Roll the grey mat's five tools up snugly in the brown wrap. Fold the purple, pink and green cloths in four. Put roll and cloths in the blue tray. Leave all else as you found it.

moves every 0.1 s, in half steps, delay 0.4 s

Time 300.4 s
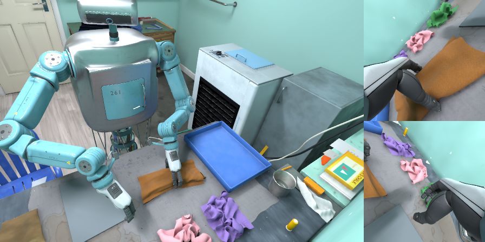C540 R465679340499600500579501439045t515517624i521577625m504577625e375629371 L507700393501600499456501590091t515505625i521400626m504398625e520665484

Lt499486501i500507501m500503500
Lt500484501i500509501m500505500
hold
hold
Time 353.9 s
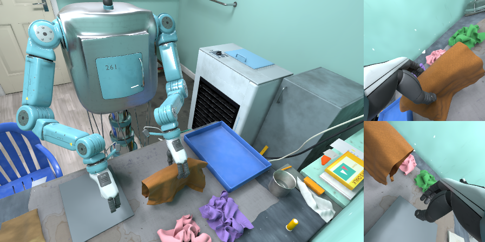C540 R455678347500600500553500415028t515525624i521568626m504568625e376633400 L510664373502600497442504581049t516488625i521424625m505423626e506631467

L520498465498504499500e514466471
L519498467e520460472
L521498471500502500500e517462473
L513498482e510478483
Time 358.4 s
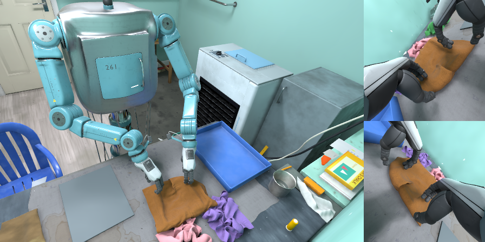C540 R488692376502600498572497430043t515518624i521576626m504576625e399638411 L522693389500600497483503598044t515483624i521424626m504424625e523633486

L500506500
hold
hold
R500504500 L500504500
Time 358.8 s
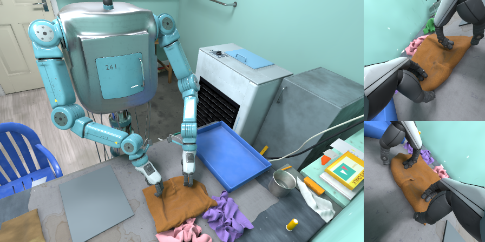C540 R488698375502600500572499430043t515518624i521576626m504576625e400638412 L522698389499600497483503598044t515483624i521424626m504424625e521633485

R500508500 L500508500
R500508500 L498508499
R500508500 L500508500
R499506502502500501500
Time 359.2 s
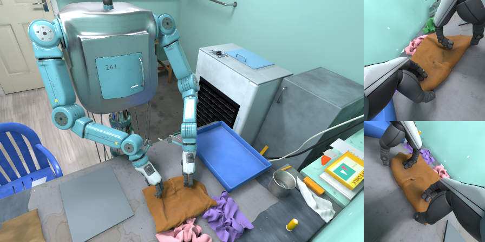C540 R488698375502600500572499430043t515518624i521576626m504576625e400637412 L522698389499600497483503598044t515483624i521424626m504424625e521633485

L500504500
R500502500 Lm500499501
hold
Rt500502500i500497500m500497500 Lt500496500i500503500m500502501
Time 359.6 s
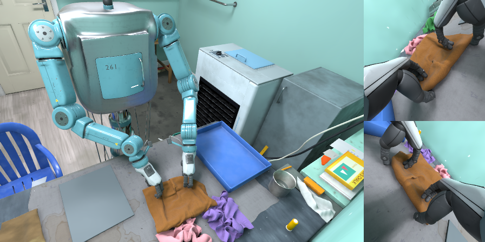C540 R488700375502600500572499430043t515518624i521576626m504576625e401637412 L522700389499600496483503598043t515483624i521424625m504424625e521633485

R497502501t500503500m500499500 L501504503m500500501
R496502503t501510499i500493499m500497499 L500504504t501489499i500507499m500503500
R495502504t500503500i500496500m500496500 L499504506t500496500i500504500m500505500
R495502504t500503500i500495500m500493500 L498504508t500497500i500505500
Rt499502501i500496500m500496501 L500504509t500498500i500504500m500505500
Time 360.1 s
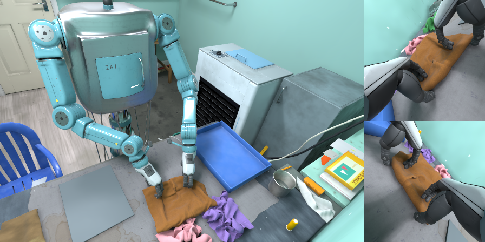C540 R488700375502600500572499430043t515518624i521576626m504576625e401637412 L522700389499600496483504598042t515482624i521425625m504425625e520633485

R496502503t499505501i500495500m500494501 L501504507t500497500i500505500m500505500
R495502504t500503500i500495500m500495500 L501504507t500497500i500505500m500505500
R495502504t500505500i500495500m500492500 L499504506t500495500i500505500m500507500
R495502504t500505500i500495500 L499504506t500494500i500505500m500508500
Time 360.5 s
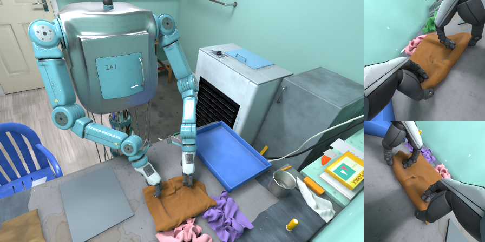C540 R487700376501600500572499430033t516524624i521571625m504573625e400638413 L522700389499600496483504598031t515475624i521430625m504428625e521634485

R496502503i500494500m500494500 L500504509t500497500i500505500m500506500
R496502503t500505500i500494500m500494500 Lt499497500i500505500m500506499
R495504504t500506499i500492499m500494499 L501506507t499497500i500505500m500506499
R496504503t500507499i500497499m500494499 Lt500496500i500505500m500506500
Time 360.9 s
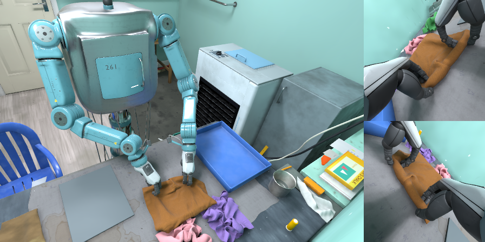C540 R487700377502600500572499430022t515528624i521565626m504566626e399638413 L522700391499600496483504598022t516471624i521436625m504433626e521634486

Rt500503499m500494499 L502504505t500496500i500506500m500505500
Rm500495500 Lt500496500i500506500m500501500
Rt500504499i500496499m500499500 Lt500495500i500507499
Rt501514496i500490497m500497498 Lt500495500i500508498
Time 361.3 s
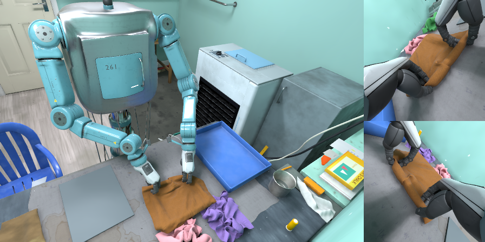C540 R486700377502600500572499430016t515530625i521564627m504559626e398639413 L522700391499600496483504598013t515468624i521441626m504438626e521634487

Rt502524492i499484495m501493496 Lt500494500
Rt503530488i499480492m501491495 Lt500493500i500503499
Lt501492498i499506498m500502499
Lt502483493i498513495m500506498
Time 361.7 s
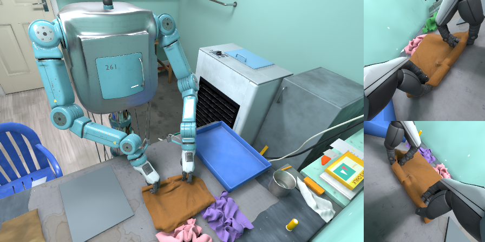C540 R486700377502600500572499430014t515530625i521563626m504556626e398639413 L522700392499600496483504598004t515463625i521447626m504441626e521634488

Ri499482493 Lt503474488i497519491m501509496
Lt504470486i497521490m501509496
hold
Lm500505498
